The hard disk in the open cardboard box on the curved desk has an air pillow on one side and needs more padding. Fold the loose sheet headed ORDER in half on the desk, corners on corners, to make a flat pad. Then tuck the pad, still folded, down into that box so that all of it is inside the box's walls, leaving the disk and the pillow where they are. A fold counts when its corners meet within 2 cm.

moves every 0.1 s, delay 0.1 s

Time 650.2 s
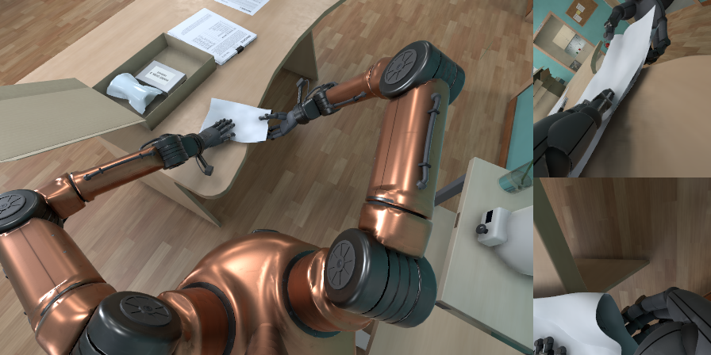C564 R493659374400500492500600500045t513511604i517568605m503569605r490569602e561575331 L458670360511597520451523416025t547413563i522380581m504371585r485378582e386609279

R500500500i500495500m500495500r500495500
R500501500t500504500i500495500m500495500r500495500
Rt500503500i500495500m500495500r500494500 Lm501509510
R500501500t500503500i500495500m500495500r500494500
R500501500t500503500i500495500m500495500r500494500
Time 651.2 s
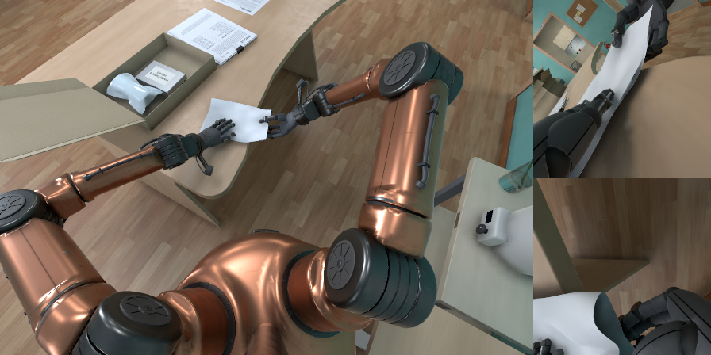C564 R493660374400500492500600500020t513521604i517553606m503554605r490552603e560575331 L458670360511597520451523416025t547413563i522380581m504371585r485378581e386609279

Rt500504500i500494500m500495500r500494499
Rt500504500i500494500m500495500r500494499
Rt500504500i500493499m500495500r500494500 Lm501510510
Rt500504500i500493498m500495500r500495500
Rt499505500m500495500r500496500
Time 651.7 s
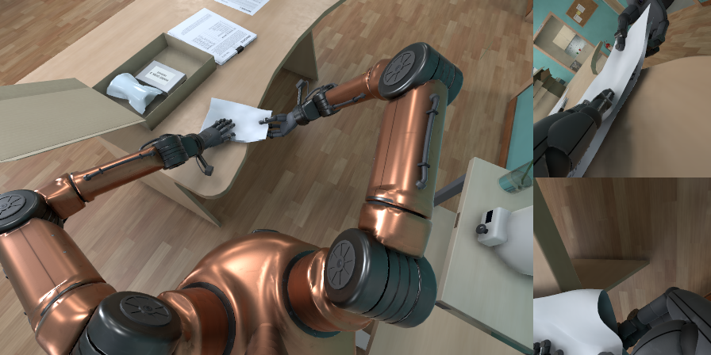C564 R493660374400500492500600500005t513527604i517544606m503545605r489542602e560575331 L458670360511597520451523416025t547413563i522380581m504371585r485378581e386609279

Rt500505500m500495500
Rt500506500i500497499m500495500
Rt500507500
Rt500507498i500497499m500498499 Lm502510511
Rt500509497i499495498m500496498
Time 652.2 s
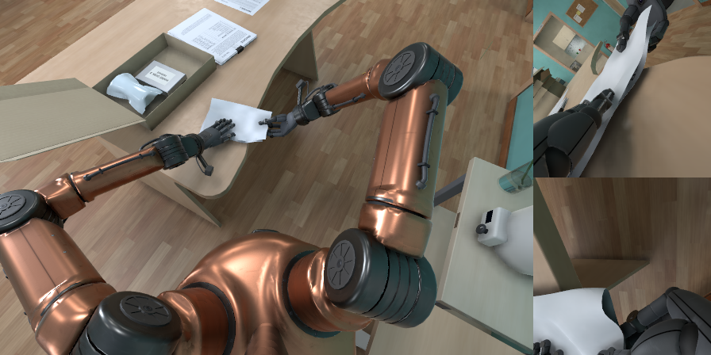C564 R493660374400500492500600500000t513529606i518542605m503540606r489539602e560575331 L458670360511597520451523416025t547413563i522380581m503371585r485378581e386609279

Rt500510497i499494498
Lm501509509
hold
Lm501508508
L500503499m501510509
L500495498
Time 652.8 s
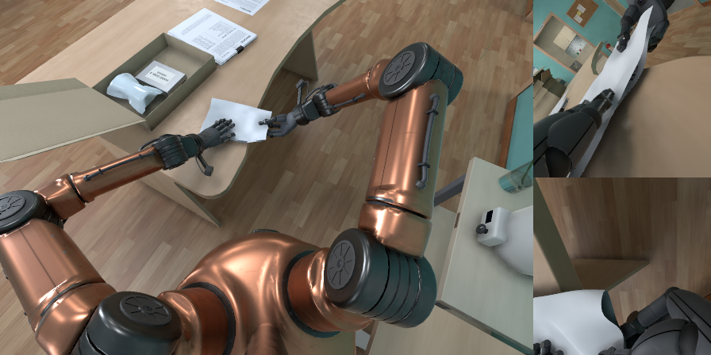C564 R493660374400500492500600500000t512529606i518542605m502540606r489538602e561575331 L458670360511597520451523416025t547413563i522380581m504371586r485378581e386609279

L499484497
L495474495498501501500
L490467493m500498498
L482466488499501500500m499492493
L474468482499502500500m499492492
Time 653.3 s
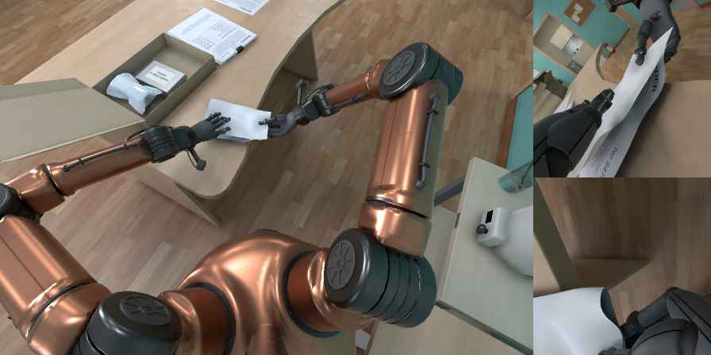C564 R493660373400500492500600500000t512529606i518542605m502539606r489538602e560575331 L456660358510598519450521416021t547413563i522380581m505380594r485378581e384598278

L469471479
R500499500 L467475478500501500500
R501492500499500500500 L465480476500501500500m500499499
R501483499497500501500 L464486473499501500500
R501477499491501502500 L466490475499501500500e504459471
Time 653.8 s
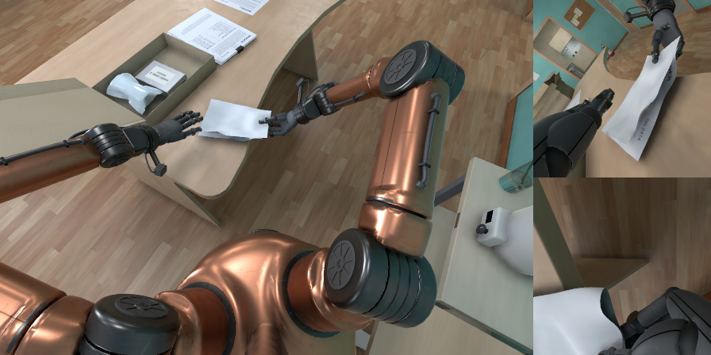C564 R493658373400500492500600499000t512529606i518542605m502539606r489538602e560574331 L437644345511598518448521417025t547413563i522380581m504371586r485378581e378575261

R501474499484501502500 L469492479500501500500e497484469
R501474500478500503500 L481496486e493502477
R499476500474500505500
R500480500471501505500
R500483500470501505500
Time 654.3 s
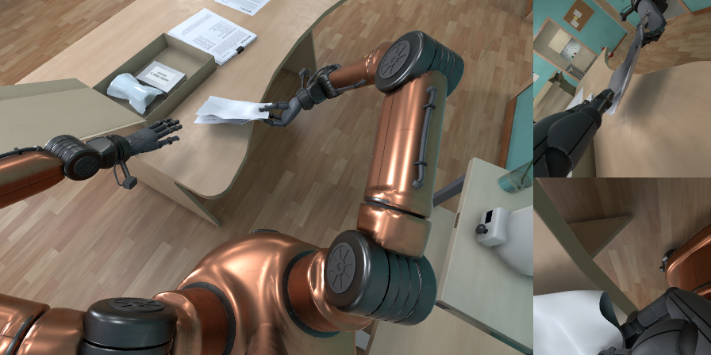C564 R494645374400491495494592462000t512529606i518542605m502539606r489538602e557570330 L427642337511598518447521418025t547413563i522380581m504371586r485378581e378566249

R499485500471501505500
R498487500471501505500
R499487500471502506500
R499488500471503505500
R499490500471503505500
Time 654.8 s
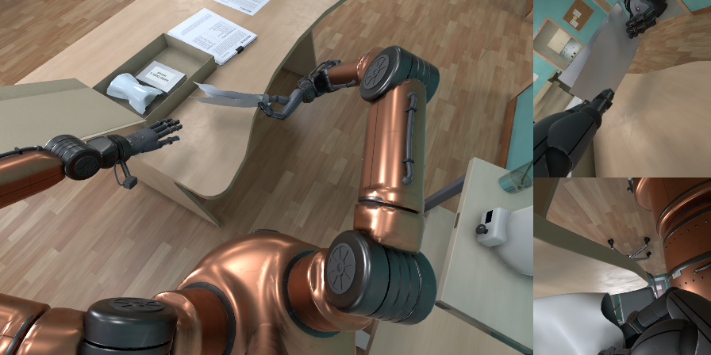C564 R493637374402482506485557419000t513529606i518542605m502539606r489538602e554578333 L427642337511598517447521418025t547413563i522380581m504371586r485378581e378566249

R499491501471503505500
R500493501471503505500
R500494501471504505500
R500496501471504506500
R500497501471504506500
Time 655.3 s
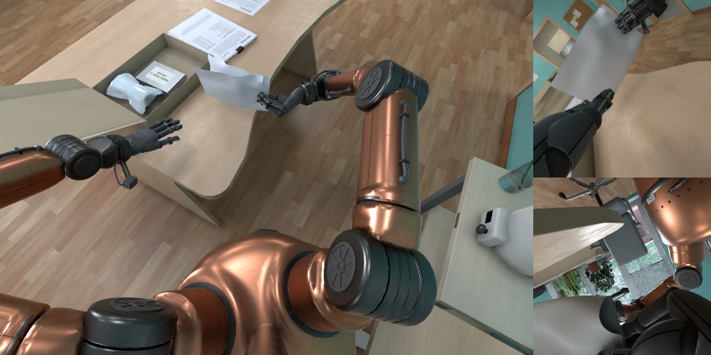C564 R493632375404482523476505403000t513530606i518542605m502540606r489538602e554586335 L427642337511598517447521418025t547413563i522380581m504371586r485378581e377566249

R501499502471504505500e510511498
R501499502471505505500
R501501502472505505500
R501503502472505504500
R501504502475505504500
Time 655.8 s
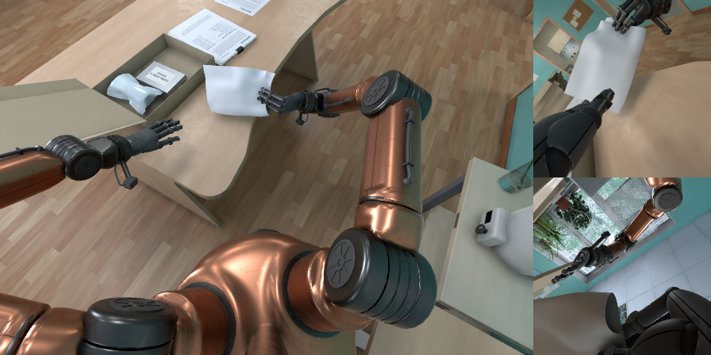C564 R493633377408490539470451418000t513530606i518542605m502540606r489538602e558591334 L427642337511598517447521418025t547413563i522380581m504371586r485378581e378566249

R501503502479504504500
R501502501487503502500
hold
hold
hold
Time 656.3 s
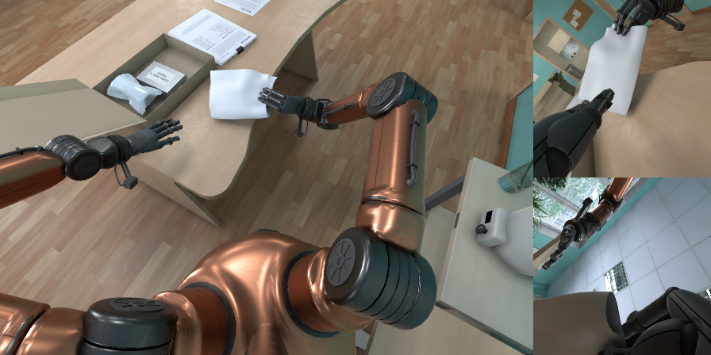C564 R494634378411498546468431435000t513530606i518542605m502540606r489538602e561592333 L427642337511598517447521418025t547413563i522380581m504371586r485378581e378566249

hold
hold
R500504500494501502500
R500509500488502503500
R500512500486503504500
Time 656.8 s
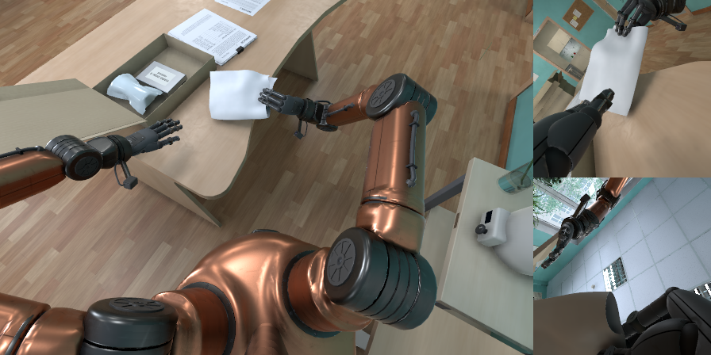C564 R494635378411498546469428438000t513530606i518542605m502540606r489538602e561592333 L427642337511598517447521418025t547413563i522380581m504371586r485378581e378566249

R501512500485504504500
R501512499484504504500
R501512499484503504500
R500513500485503504500
R500514500485504504500
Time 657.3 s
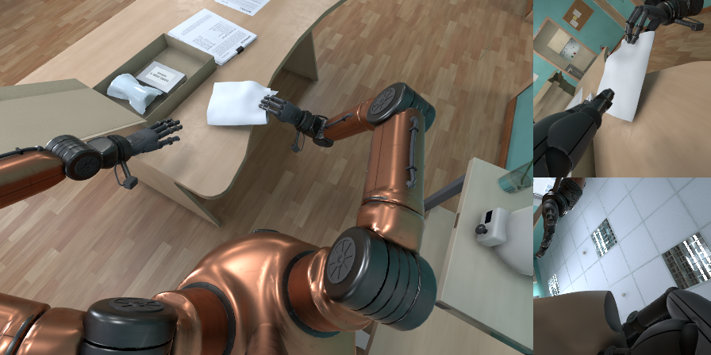C564 R494643378414507551472410465000t513530606i518542606m502540606r489538602e563597332 L427642337511598517447521418025t547413563i522380581m504371586r485378581e378566249

R501515499484504504500
R501514499484503504500
R501515499485503503500
R501517498487503503500
R502516498490502503500
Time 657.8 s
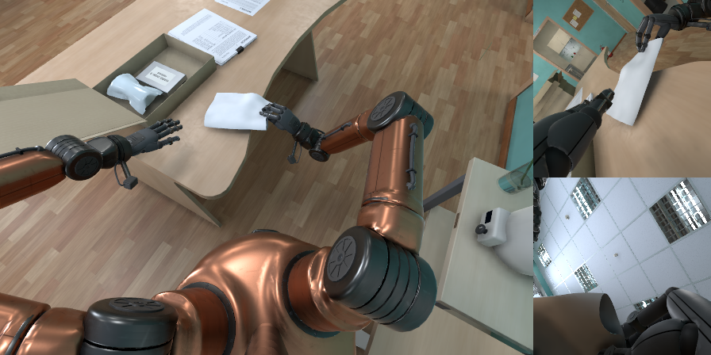C564 R494652378417517553477403495000t513530606i518542606m502540606r489538602e565602331 L427642337511598517447521418025t547413563i522380581m504371586r485378581e378566249

R502514499493502502500
R502514499496501501500
R502512499498501500500
R501507499
R501502499499500500500
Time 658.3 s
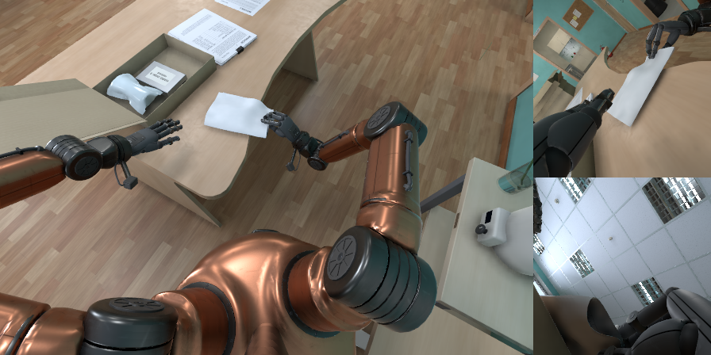C564 R495659377418520554480402505000t513530606i518542606m502540606r489538602e565608330 L427642337511598517447521418025t547413563i522380581m504371586r485378581e378566249

hold
hold
hold
hold
hold
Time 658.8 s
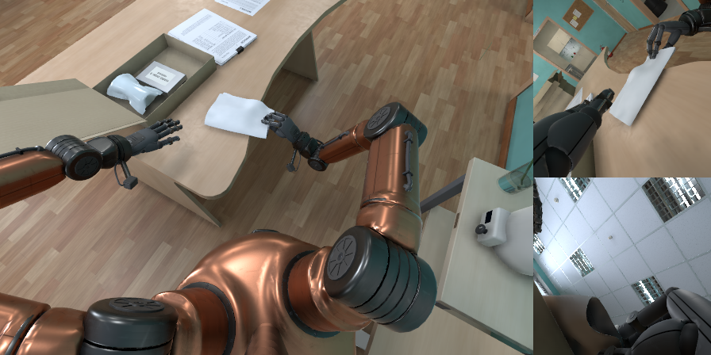C564 R495659377418520553480402505000t513530606i518542606m502540606r489538602e565608330 L427642337511598517447521418025t547413563i522380581m504371586r485378581e378566249

hold
Rt500506498i500498499m501501499r499503501
Rt500495500i501510502m500512501r499513502
Rt499484499i500521501m500527501r499524501
Rt499481499i500524500m500526499r499525499
Rt500485499i499518499m501516498r501515499
Ri500510498m501507498r501509499
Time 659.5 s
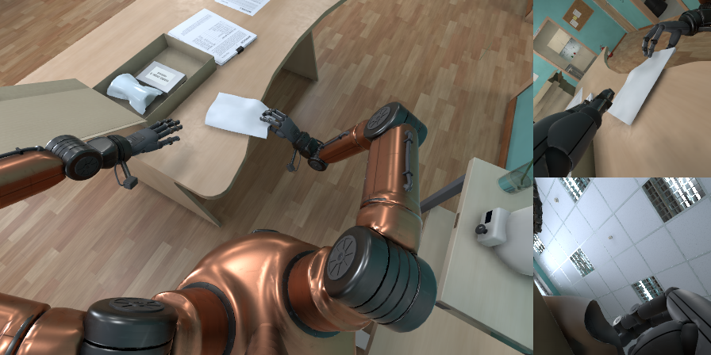C564 R495659377418520553480402505022t513521605i518554608m502558607r488555604e565608330 L427642337511598517447521418025t547413563i522380581m504371586r485378581e378566249

Rr501505499
Ri500502499m500501500
hold
hold
L504501503500499500500
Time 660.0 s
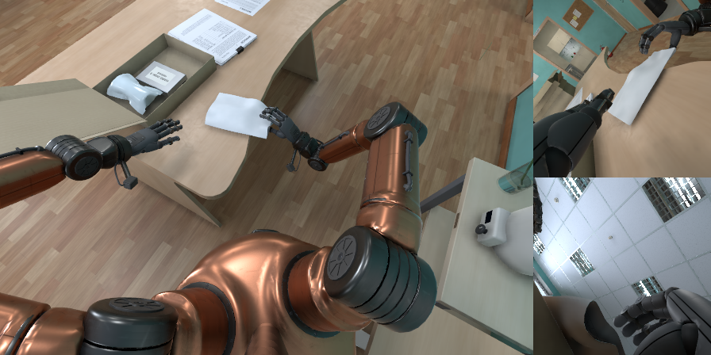C564 R495659377418520553480402505046t513510605i518568605m503569605r489569602e565608330 L427642337511598517447521418025t547413563i522380581m504371586r485378581e378566249

L510503508500498500500e511485518
L516503510e506499518
L517503511500498500500e496519512
L520505514500497500500
R500500500 L529507522500495500500
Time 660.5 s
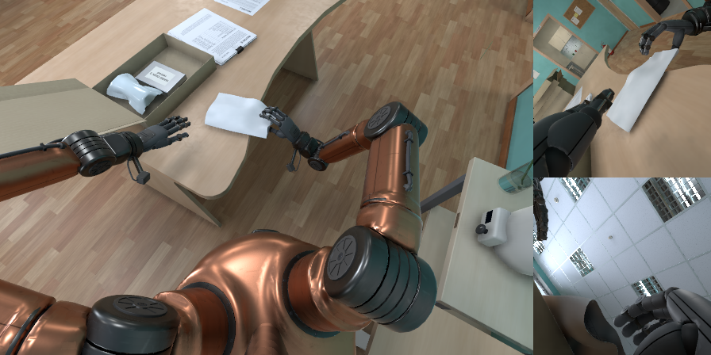C564 R495659377418520553480402505046t513510605i517568605m503569605r489569602e565608330 L433644341510598517449520416025t547413563i522380581m504371586r485378581e379566256

R500501501 L537509528500494500500
R500501500 L540510530501494500500
R500501500 L540510529501494500500
L540511527501494500500
L536515524500495500500
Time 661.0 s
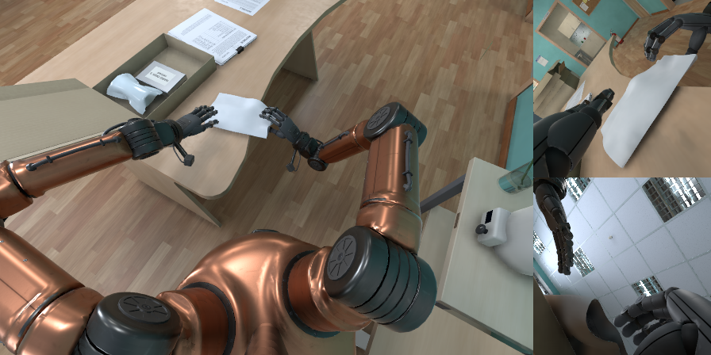C564 R495660377418520553480402505046t513510605i517568605m503569605r489569602e565609330 L452649356509598518458520412025t547413563i522380581m504371586r485378581e382589274

R500500499 L527521516500496500500
R503500497 L518526507501496500500e514537513
R510500493 L513527502501496500500e510536506
R517499490500500499500 L509525501500497500500e509527504
R521497488499499498500 L505520501
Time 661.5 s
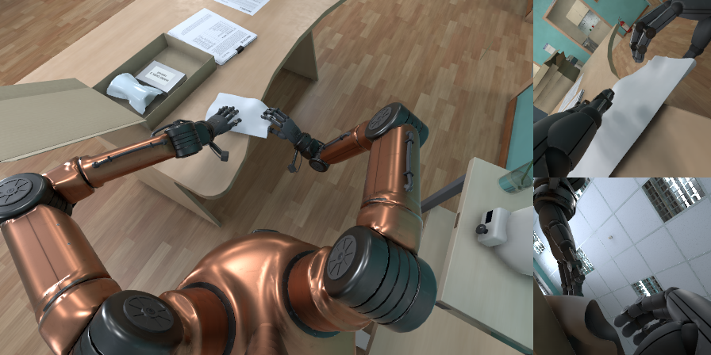C564 R497660376418520553480402506046t513510605i517568605m503569605r489569602e567608330 L465661363507598519466521408025t547413563i522380581m504371586r485378581e392607286

R523496490497498496500 L502517500
R523493496494496491500 L500515499
R523490500491495488500 L500511499
R523489503489494486500 L500506499
R521489504489494486500
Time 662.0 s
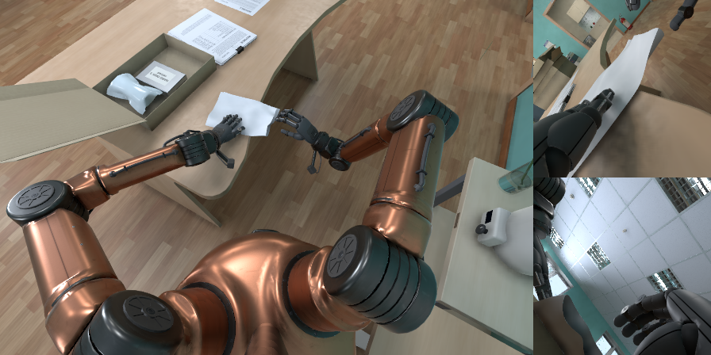C564 R508658372418532548470405511046t513510605i517568605m503569605r489569602e573596328 L466670364507598519467521408025t547413563i522380581m504371585r485378581e393614286

R519490504490494487500
R516492503492496489500 L499499500i501500501m500502503
R509495502496498494500 L499494500
L500488500m500503504
R500500500 L500483500
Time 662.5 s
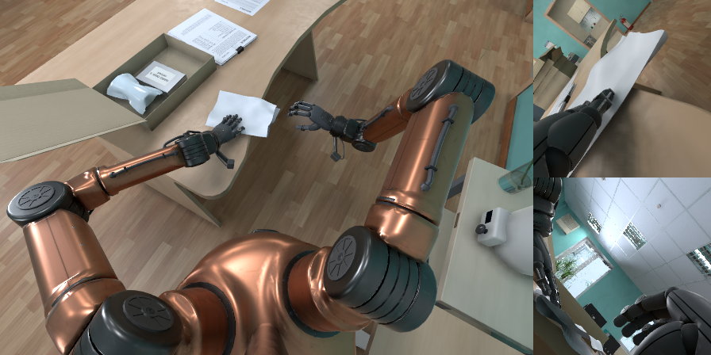C564 R519654373425557533448418523046t513510605i517568605m503569605r489569602e574579326 L466669364507598520467521408026t547413563i523379581m504370585r485378581e393614286

L495478501500501500500m500500499
L485473502500503500500
L475470502500506500500
L470467503500507500500
L468470504500508500500
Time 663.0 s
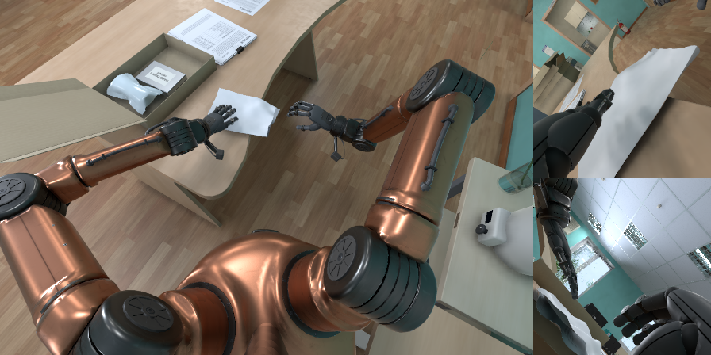C564 R519654373425557533448418523046t513510605i517568605m503569605r489569602e574579326 L462659364507598519464521409025t547413563i523379582m504372586r485378581e389601284

L466478504499510500500e493459487
L464484506499511500500e494468486
L464488507500511500500e493489487
L465490507500511500500e490513487
L468492506500512500500
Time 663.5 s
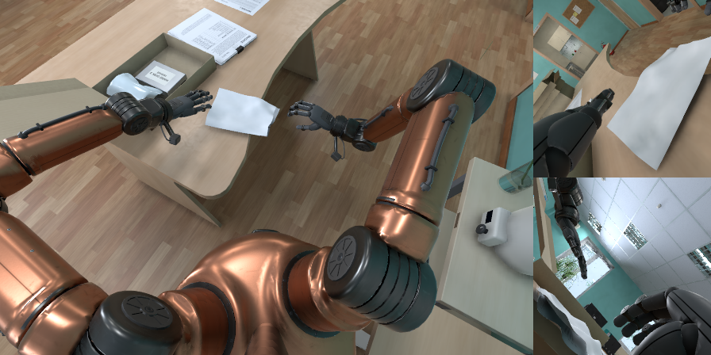C564 R519654373425557533448418523046t513510605i517568605m503569605r489569602e573579326 L441645367510598517446520418025t547413563i523379582m504371585r485378581e384583277

L470492505500512500500
L477494503500509499500
L489497501
hold
hold
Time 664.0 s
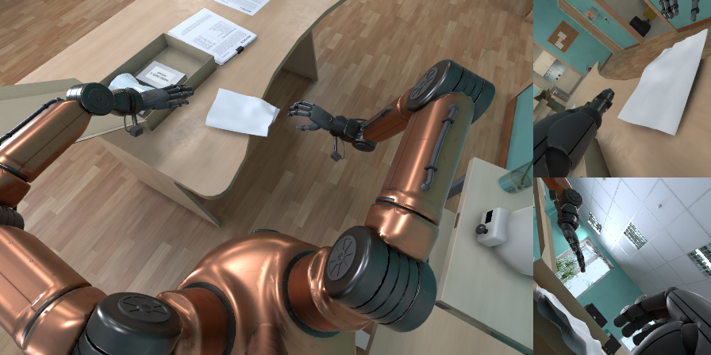C564 R519654373425557533448418523046t513510605i517568605m503569605r489569602e574579326 L428642369515598515434521428025t547413563i523379582m504371585r485378581e381595274

hold
L511503503
L523506505
L530507507
L531508507
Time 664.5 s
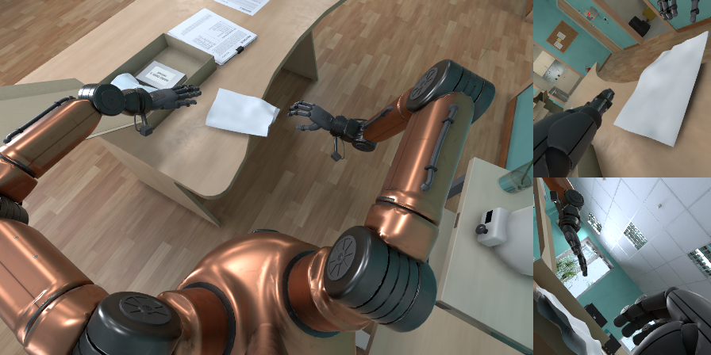C564 R519654373425557533448418523046t513510605i517568605m503569605r489569602e574579326 L435644371514598515434521428025t547413563i523379582m504371585r485378581e383594276

L531508506e512500518
L531508506
L528511506
L524515505
L516518503
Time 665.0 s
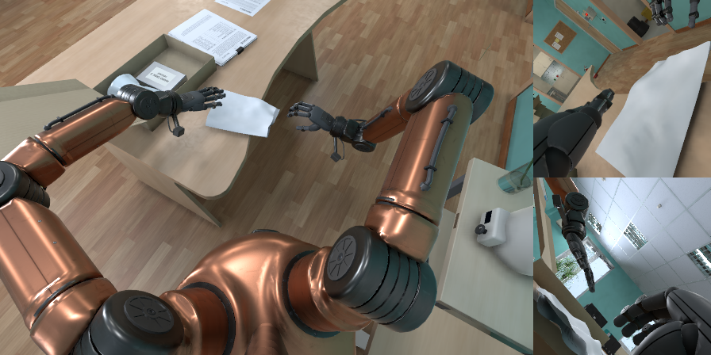C564 R519655373425557533448418523046t513510605i517568605m503569605r489569602e574580326 L450649374514598515434521428025t547413563i523379582m504371585r485378581e389594285

L508521501
L503522500
L501520500
L500516500e502513502
L500515499e500512499
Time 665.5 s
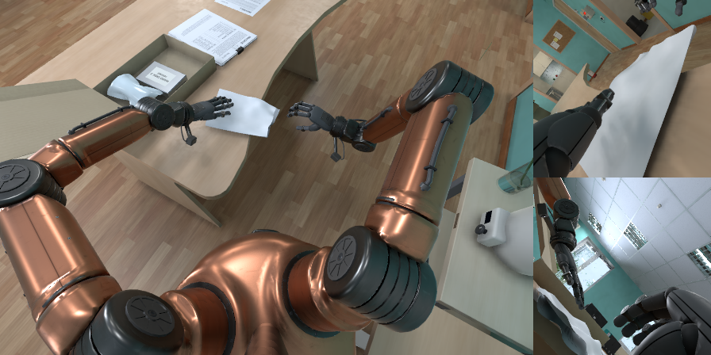C564 R519654373425557533448418523046t513510605i517568605m503569605r489569602e574580326 L454661375514598515434521428025t547413563i523379582m504371585r485378581e393598289

L499512499
L500510500
L500509500
L500509500
L500509500
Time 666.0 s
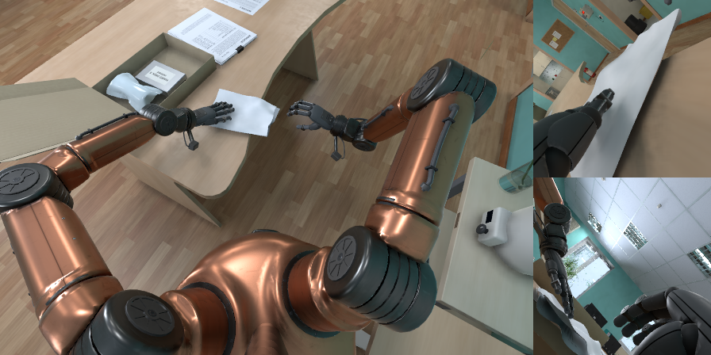C564 R519653373425557533448418523046t513510605i517568605m503569605r489569602e574579326 L454666375514598515434521428025t547413563i523379582m504371585r485378581e393602289

L500508500
L500505500
hold
Lm500500501
hold
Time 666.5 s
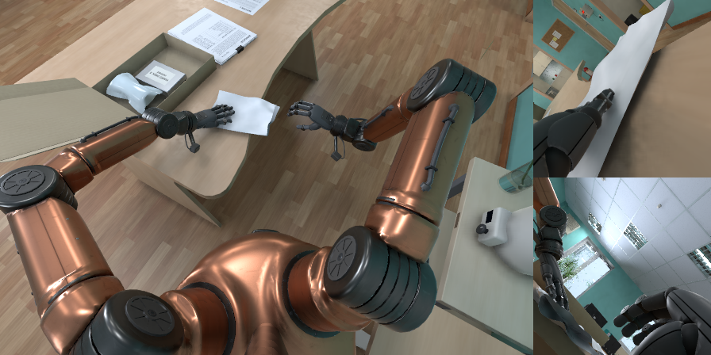C564 R519653373425557533448418523046t513510605i517568605m503569605r489569602e574579326 L454669375514598515434521428025t547413563i523379582m504371585r485378581e394604289

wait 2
Lm500501501
hold
L500497499m500502501
L500493499
L500491500m500501501
L501490500m500499500
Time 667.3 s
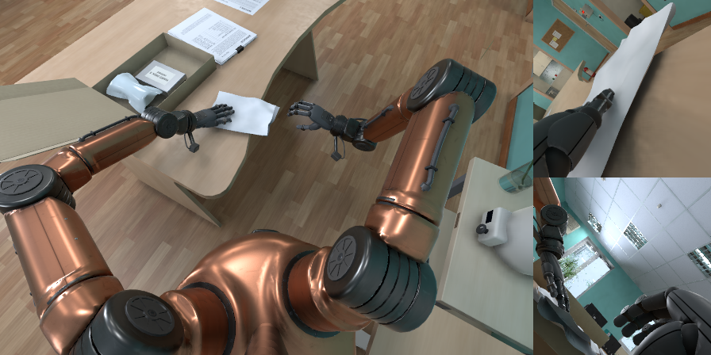C564 R519653373425557533448418523046t513510605i517568605m503569605r489569602e574579326 L454668375514598515434521428025t547413563i523379582m504372586r485378581e393603289

L500489500
L500489500
L500488500
L498486499m500500499
L495483498e495494495
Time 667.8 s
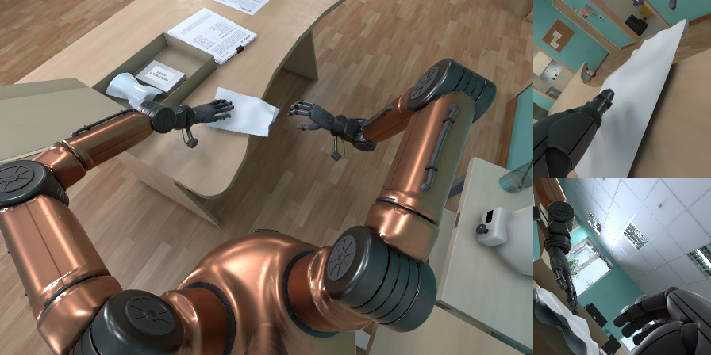C564 R519653373425557533448418523046t513510605i517568605m503569605r489569602e574579326 L454662375514598515434521428025t547413563i523379582m504371586r485378581e393599289

L491480498m500500499
L489480498
L488482497
L491486498
hold
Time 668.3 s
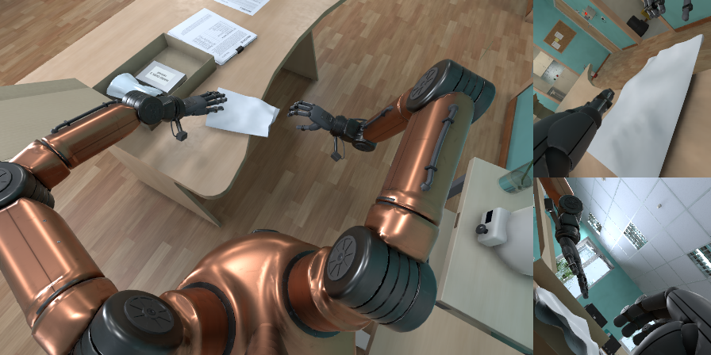C564 R519654373425557533448418523046t513510605i517568605m503569605r489569602e574579326 L450654374514598515434521428025t547413563i523379582m504371585r485378581e389595285

hold
hold
hold
R494503497504503504500 L506507501
R488507495508507509500 L511515502
